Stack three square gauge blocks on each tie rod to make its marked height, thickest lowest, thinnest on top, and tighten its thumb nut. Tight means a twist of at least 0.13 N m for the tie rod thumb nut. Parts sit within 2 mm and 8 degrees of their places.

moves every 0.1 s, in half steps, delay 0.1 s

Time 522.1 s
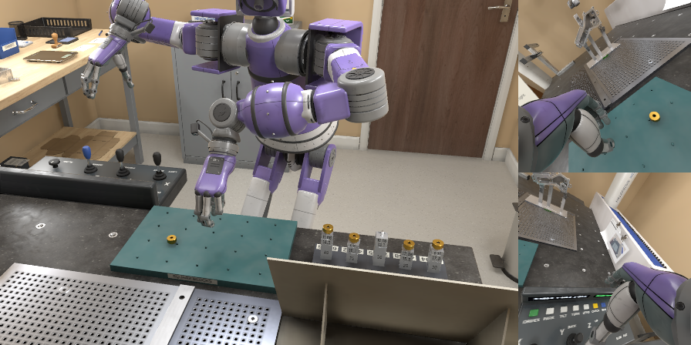C529 R400607556500600500427500432096t515488623i521606624m504606625r487607622e399584643 L468650464500600500528500596026t515474624i524433625m507432625r490460566e548585476

L410532517500504500500e409522507
L423538514498504500500e423526512
L449538509e449524511
L472536504
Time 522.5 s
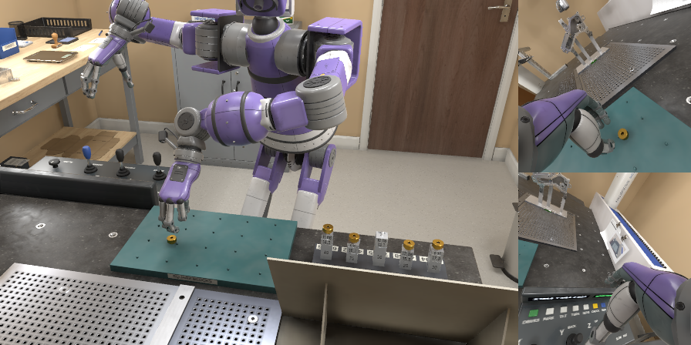C529 R400607556500600500427500432096t515488623i521606624m504606625r487607622e399584643 L451658468501600500530500595027t515474624i524432625m507432625r490460566e531590478

L488528503
L496516501
L500510500
hold
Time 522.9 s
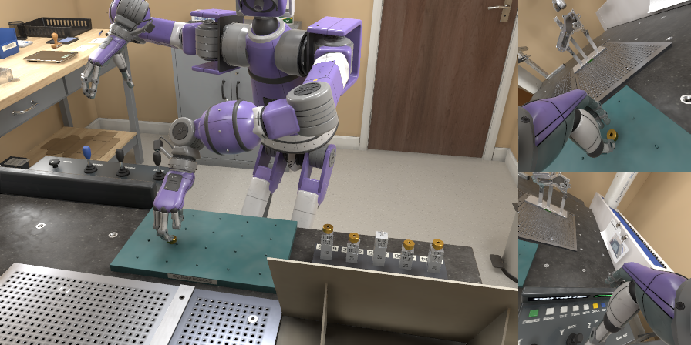C529 R400607556500600500427500432096t515488623i521606624m504606625r487607622e399584642 L449662468500600500530500595027t515474624i524432625m507432625r490460566e529593478

hold
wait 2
L500510500
L500520500
L500520500
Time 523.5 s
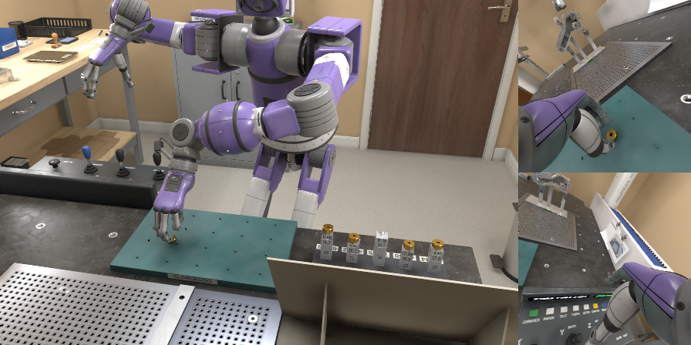C529 R400607556500600500427500432096t515488623i521606624m504606625r487607622e399584642 L450664468500600500530500595027t515474624i524432625m507432625r490460566e529595479

L500516500
hold
hold
hold
